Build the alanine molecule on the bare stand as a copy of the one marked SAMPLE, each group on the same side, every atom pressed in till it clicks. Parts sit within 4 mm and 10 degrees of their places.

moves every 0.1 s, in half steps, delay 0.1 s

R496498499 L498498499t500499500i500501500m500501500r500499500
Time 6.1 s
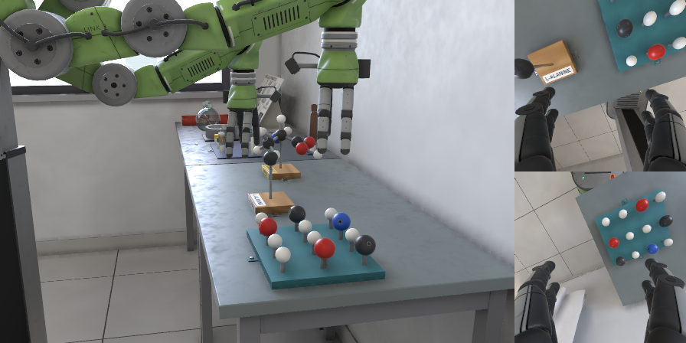C514 R533539469500600500517500598126t518426647i518574647m482574647r482426647e458492455 L490561553500600500482500402126t518574647i518426647m482426647r482574647e417522541

R489496484497498501500t500506500i500494500m500494500r500506500 Lt500494500i500506500m500506500r500494500
R479494461494496504500t500512500i500489500m500489500r500511500 Lt500488500i500512500m500512500r500488500
R478486425482484492500t500511500i500489500m500489500r500511500 Lt500489500i500512500m500512500r500488500
R486472390466464474500t500509499i500490499m500490499r500510499 Lt500491500i500511500m500511500r500489500
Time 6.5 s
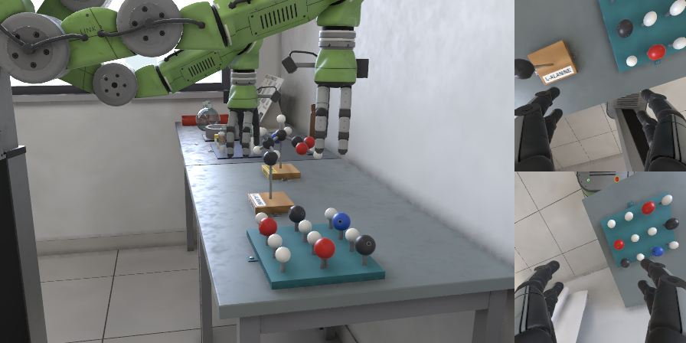C514 R531538461502600494512506599110t518437647i518563647m482563647r482437647e455493453 L491561553500600500482500402110t518563647i518437647m482437647r482563647e418522542

R496454366449446464500t500506500i500489500m500489500r500511500 Lt500494500i500511500m500511500r500489500
R508436355433434461500t500505500i500489500m500489500r500511500 Lt500495500i500511500m500511500r500489500
R517428352420434463500t500505500i500488500m500488500r500512500 Lt500495500i500511500m500511500r500489500
R521426347412444467500t500507500i500489500m500489500r500511500e428560474 Lt500493500i500511500m500511500r500489500
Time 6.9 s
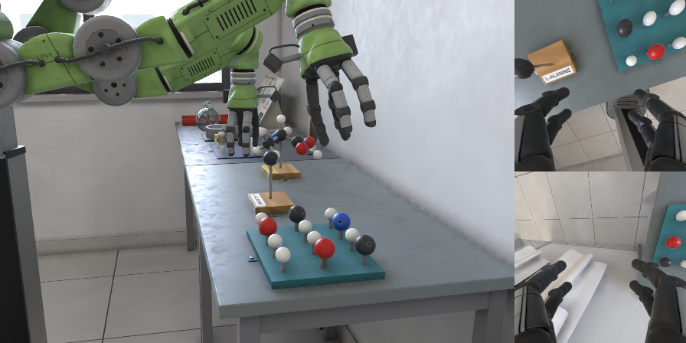C514 R533526430538584461477549584090t518444647i518550647m482550647r482450647e439504448 L490560553500600500482500402089t518555647i518450647m482450647r482550647e418522542

R515418345410456472500t500508500i500489500m500489500r500511500 Lt500492500i500511500m500511500r500489500
R507406346410468479500t500508500i500488500m500488500r500512500 Lt500491500i500512500m500512500r500488500
R499406344413480488500t500508500i500488500m500488500r500512500 Lt500491500i500512500m500512500r500488500
R495418336413490501500t500509500i500495500m500495500r500505500 Lt500491500i500505500m500505500r500495500
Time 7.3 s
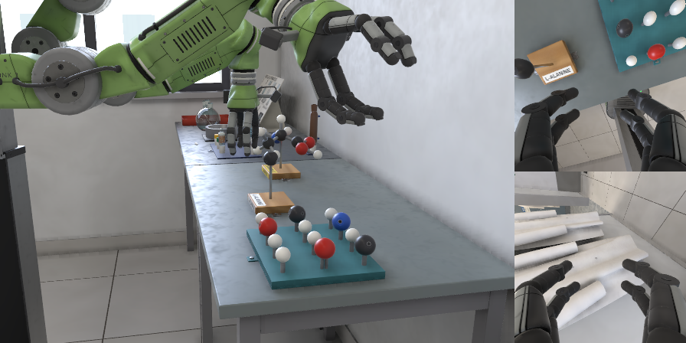C514 R536506397561543433471590532066t518454647i518536647m482536647r482464647e429514441 L490561553500600500482500402065t518545647i518464647m482464647r482536647e418522542

R493426331414498512500t500509500i500495500m500495500r500505500 Lt500492500i500505500m500505500r500495500
R492426333417504521500t500511500i500497500 Lt500489500
R491418335420508526500t500504500i500491499m500491499r500509499 Lt500495499i500509498m500509498r500491498
R489414334418512530500t500516496i500473492m500473492r500527492 Lt500483496i500527492m500527492r500473492
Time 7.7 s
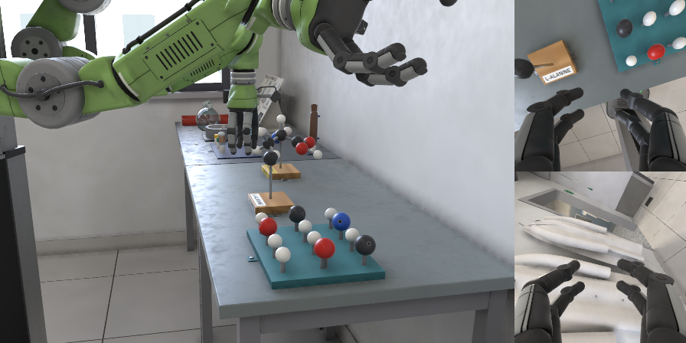C514 R535489361557507418457588478049t518466647i518531647m482531647r482469647e431515431 L490561553500600500482500402048t518533647i518470647m482470647r482530647e418522542

R485406341416514538500t500503500i500501500m500500499r500500499 Lt500498500i500501500m500501500r500499500
R480394350414514550500i500508501m500507501r500493501 Li500492502m500492502r500508502
R476388363411516559500i500514503
R471390377410518563500
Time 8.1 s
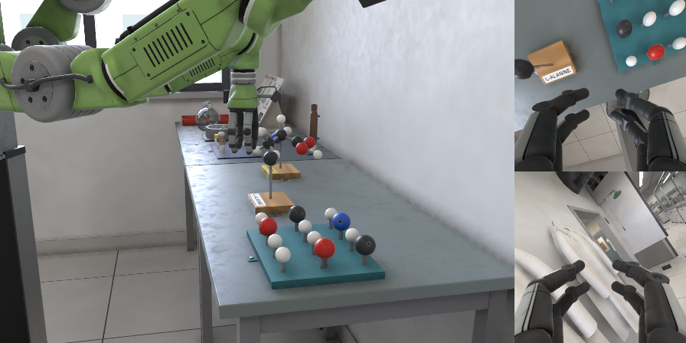C514 R533470332552477417433549445042t518470647i518528646m482527646r482473646e435511420 L490561553500600500482500402041t518530647i518473646m482473646r482527646e418522542

R469404397411518565500
R464416419412518570500
R458444442413518572500
R449474464412518574500 L497500501
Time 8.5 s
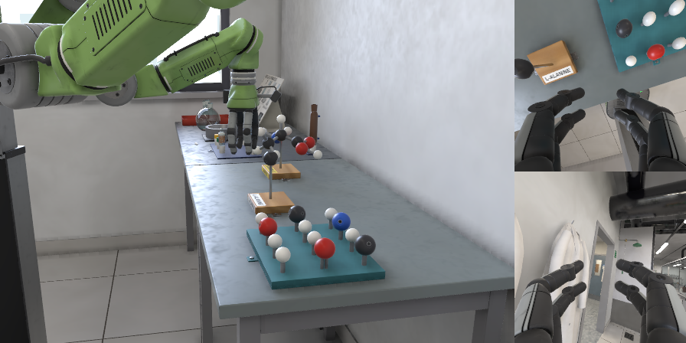C514 R525449311560453435420464452046t518469647i518531646m482530646r482470646e434505400 L490561553500600500482500402046t518531647i518469647m482469647r482531647e418522542

R439504480414518575500
R430520489414520575500
R417546498415520577500
R399574507417520580500
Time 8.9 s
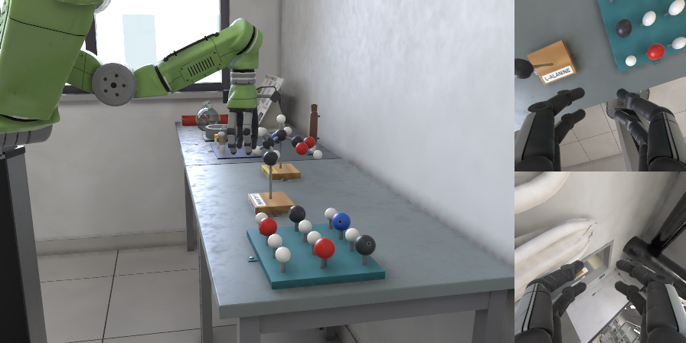C514 R512454308577458453453412502046t518469647i518531646m482530646r482470646e423518392 L490561553500600500482500402046t518531647i518469647m482469647r482531647e418522542

R382596512421520579500
R373602515427518579500
R364606516434518579500
R358608516441518577500
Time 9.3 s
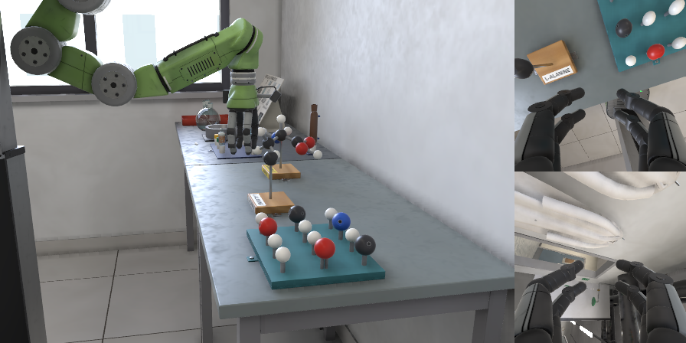C514 R486476310588483457510416553046t518469647i518531646m482530646r482470646e406530396 L490561553500600500482500402046t518531647i518469647m482469647r482531647e418522542

R353608519447516577500
R348602521455514578500
R343596522464514579500 L502492501501500496500
R343592524468512578500 L509480499501502492500
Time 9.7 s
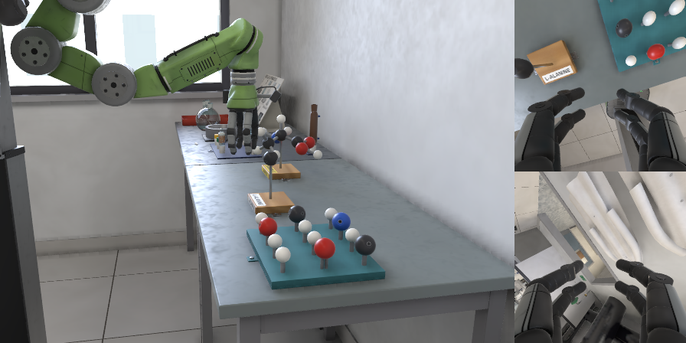C514 R454499314583516447554457572046t518469647i518531646m482530646r482470646e393538406 L490560553501600501482501402046t518531647i518469647m482469647r482531647e418522541

R339586527474508580500 L515468499501504490500
R338580533481504582500 L520458496502504486500
R334574536488498589500 L529444495504504480500e509500499
R333570540495492593500 L535430495506504475500e515506499
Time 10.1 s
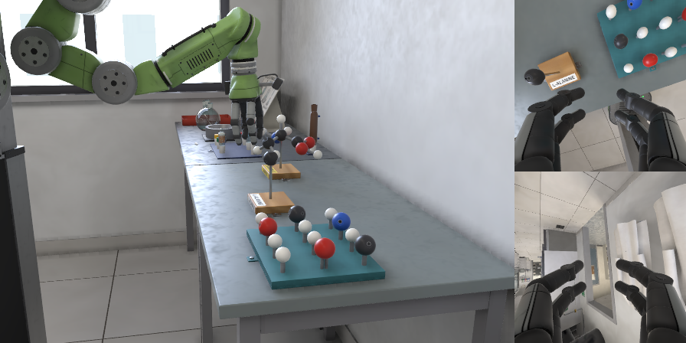C514 R420517320562550439567507573046t518469647i518531646m482530646r482470646e385540413 L495551552511599502480505402046t518531647i518469647m482469647r482531647e419521541

R336568538502484597500 L542416493506506470500e521502501
R343566535508472602500 L547408492504506468500e529498501
R351562516519460603500 L547412492501504471500
R362556490530452600500 L540422492500502475500
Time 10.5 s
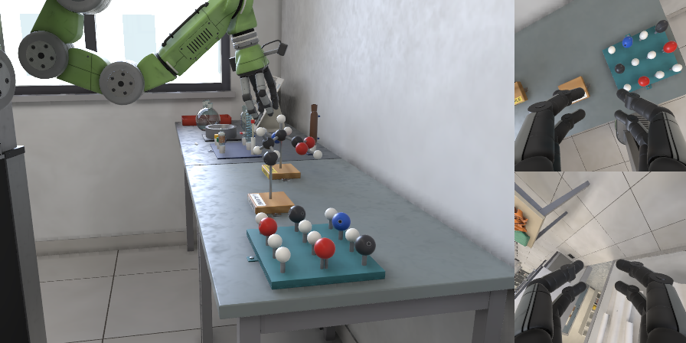C514 R386532327524583450533541585046t518469647i518531646m482530646r482470646e381535410 L506533550533594505478512403046t518531647i518469647m482469647r482531647e425520541

R380546462534456581500 L532438494500502481500
R401534438533470553500 L525450494501502485500
R425522435524488529500 L518462496499500489500
R449512450515498511500 L513470498499500491500
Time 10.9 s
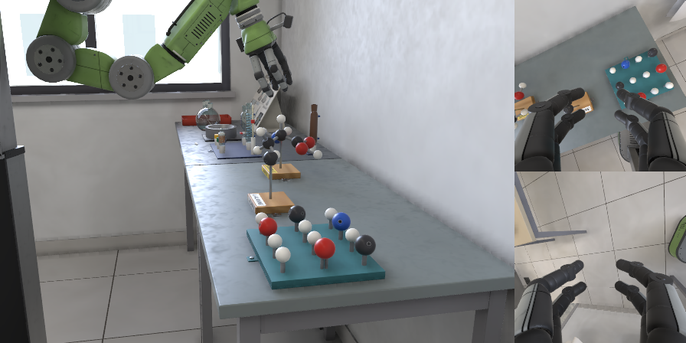C514 R365540318498596471497529596046t518469647i518531646m482530646r482470646e379529398 L512522549542590504479515403046t518531647i518469647m482469647r482531647e428518541

R471504472507502504500 L508482503
L504492506
hold
hold
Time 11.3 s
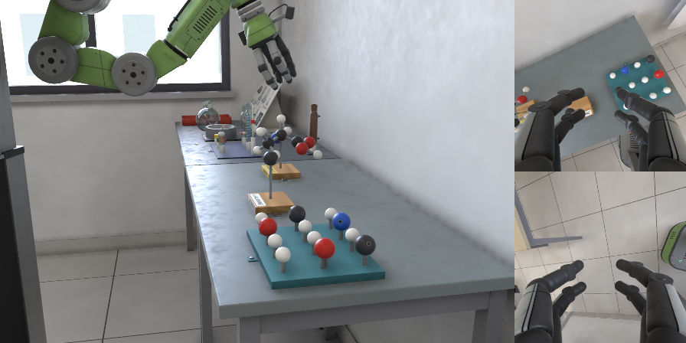C514 R360542312494597476497524597046t518469647i518531646m482530646r482470646e376525389 L514519548545589504479515403046t518531647i518469647m482469647r482531647e430516542

L497500501501500498500
R498500499
B500500501
B502501506
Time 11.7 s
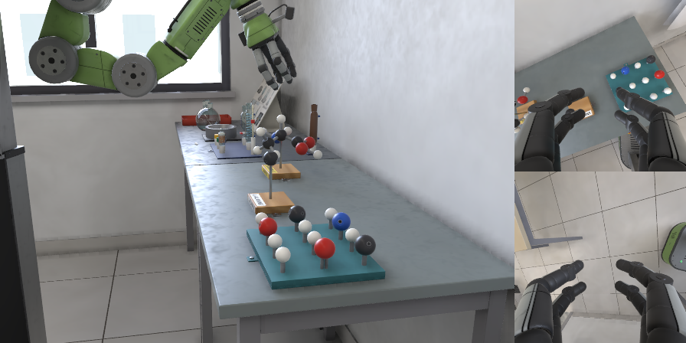C514 R360542312494597476497524597046t518469647i518531646m482530646r482470646e376525389 L513519548546589504479515403046t518531647i518469647m482469647r482531647e430517542

B506503515
B510506527
B513508537
L506504506 B517510547
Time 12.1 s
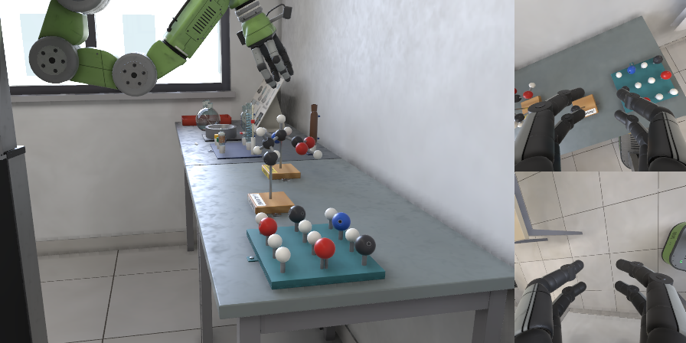C514 R373542312496597476492524597046t518469647i518531646m482530646r482470646e383525390 L512519557545589507485515402046t518531647i518469647m482469647r482531647e430517545

B520512555
B522514563
B524516569
B526517575
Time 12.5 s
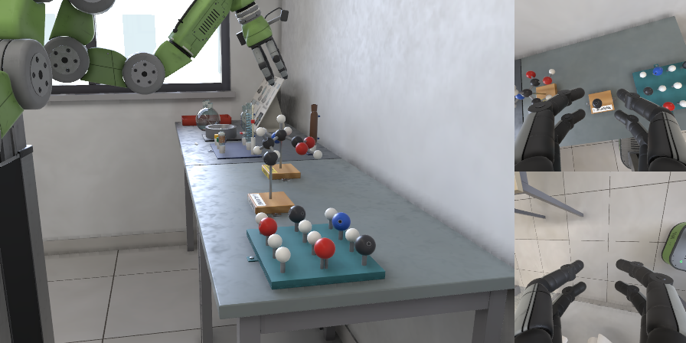C514 R414542319500597476475524594046t518469647i518531646m482530646r482470646e408525396 L510519583543589514501515401046t518531647i518469647m482469647r482531647e430517556

B528517579
B528518581
B528519581
B528519581
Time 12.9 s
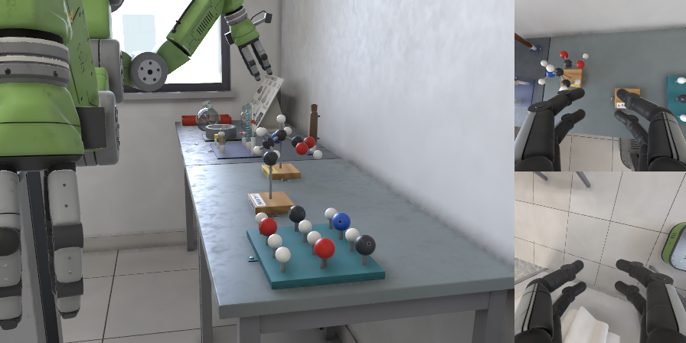C514 R473542342506597476452524584046t518469647i518531646m482530646r482470646e450525417 L496519622538589525527515405046t518531647i518469647m482469647r482531647e426517577

B528518579
B526516575
R496498501501500498500 B524515570
B522514563
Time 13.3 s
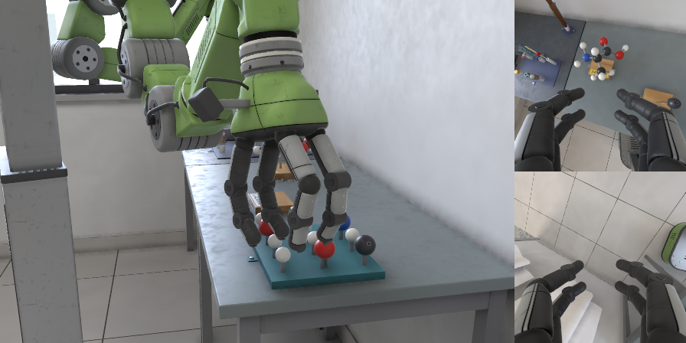C514 R516542373511597478434524571046t518469647i518531646m482530646r482470646e478525441 L477519652532589533548515413046t518531647i518469647m482469647r482531647e418517591

B520513556
B517510547
B514508538
B510506528
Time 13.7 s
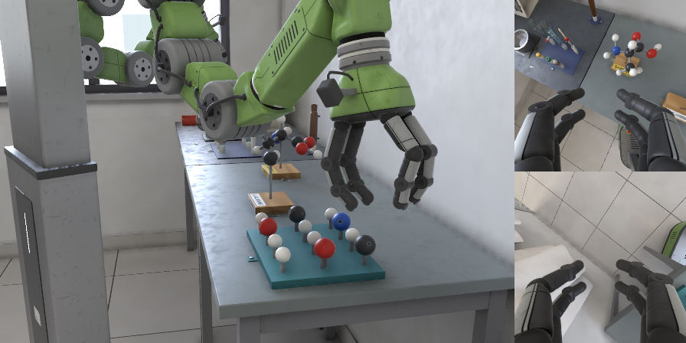C514 R540541398515597480425524561046t518469647i518531646m482530646r482470646e492525460 L461519668527589537560515421046t518531647i518469647m482469647r482531647e411517600

R497500497 B506504517
hold
hold
hold
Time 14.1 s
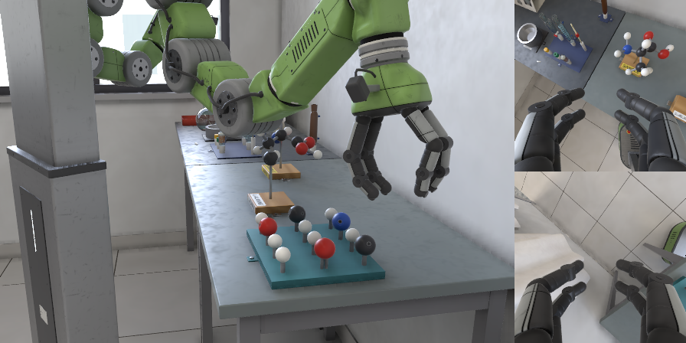C514 R545542404515597481423524559046t518469647i518531646m482530646r482470646e495525464 L457519671525589538562515423046t518531647i518469647m482469647r482531647e410517602

hold
hold
hold
hold
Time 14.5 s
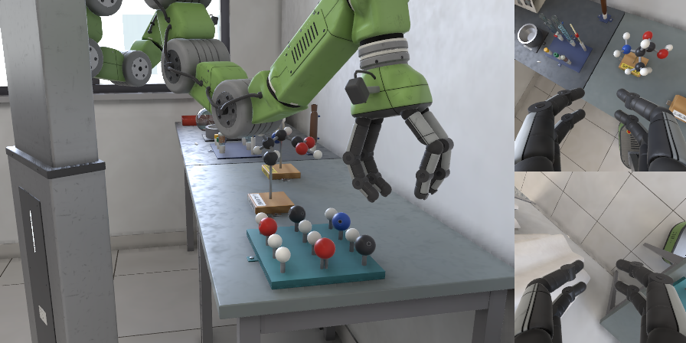C514 R545542403515597481423524559046t518469647i518531646m482530646r482470646e495525464 L457519671525589538562515423046t518531647i518469647m482469647r482531647e410517602

hold
hold
L497500497
L502506488500504500500
